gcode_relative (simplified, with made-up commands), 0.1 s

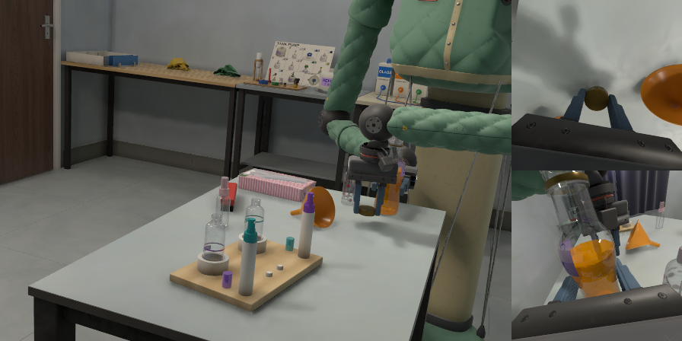R 443 75 72, 92 36 -14, 36 -93 0, 58. L 551 85 39, -1 1 -100, 60 -80 -1, 40. Base. Camera 1727 756 449, -73 -64 -25, -67 73 9

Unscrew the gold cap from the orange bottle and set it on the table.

T1 G91 G1 X0.0 Y0.0 Z0.0 A0.0 B0.0 C0.0 S53.8
T2 G91 G1 X0.2 Y0.1 Z-6.7 A0.0 B0.0 C0.0 S34.0
